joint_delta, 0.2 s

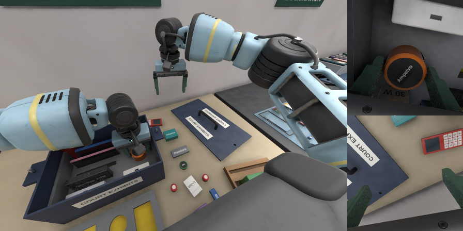R joints 133 27 -94 70 -79 97 -122, 608 -195 1042, 0 0 -100, 26 97 0, 104. L joints 124 13 -101 98 95 -80 81, 460 2 903, 0 0 -100, 4 100 0, 61. Torso joints 397. Base. Head -23 43. Camera 194 -32 1306, 67 -29 -68, -39 -92 0

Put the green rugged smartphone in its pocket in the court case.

L502500502500503497500509 E501500
